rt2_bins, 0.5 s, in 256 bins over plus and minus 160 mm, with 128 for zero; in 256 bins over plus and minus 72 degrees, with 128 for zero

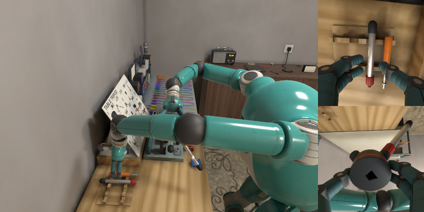R 448 8 254, -2 90 -43, -100 -3 -1, 56, tips 0 -39 145, 12 35 146, -12 34 146. L 667 105 83, 11 2 -99, 4 -100 -1, 26, tips 0 22 145, 12 -21 147, -12 -21 146. Base. Camera 453 751 747, 6 -88 -47, -100 -8 1

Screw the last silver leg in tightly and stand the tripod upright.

0 128 128 128 128 119 132 172 128 128 128 128 128 128 128 128 128 129 128 115 128 128 128 202 128 128 128 128 128 128 128 128 128 128 128 128
